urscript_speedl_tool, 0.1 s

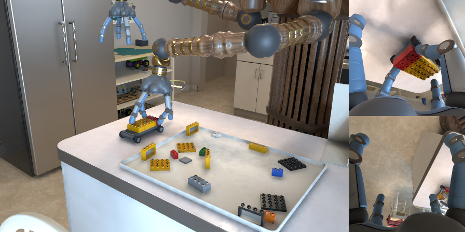R -256 206 1683, 0 100 0, 37 0 -93, 195, tips 0 -110 179, 109 0 179, 0 109 179, -109 0 179. L -85 471 1247, -14 98 -17, 77 0 -64, 56, tips 0 38 178, 116 0 177, -1 -38 177, -116 0 177. Base. Camera 1439, 0 35 94, 100 -1 0

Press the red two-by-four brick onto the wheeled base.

speedl(in_tool([0.000, 0.000, 0.000, 0.00, 0.00, 0.00]), a=5) # right
rq_move(0) # right
set_thumb([0.000, 0.000, 0.000]) # right
set_index([0.000, 0.000, 0.000]) # right
set_middle([0.000, 0.000, 0.000]) # right
set_ring([0.000, 0.000, 0.000]) # right
speedl(in_tool([0.000, 0.000, 0.000, 0.00, 0.00, 0.00]), a=5) # left
rq_move(201) # left
set_thumb([0.000, 0.051, 0.032]) # left
set_index([0.000, 0.000, 0.000]) # left
set_middle([-0.002, -0.060, 0.051]) # left
set_ring([0.000, 0.000, 0.000]) # left
set_base([0.000, 0.000, 0.00])
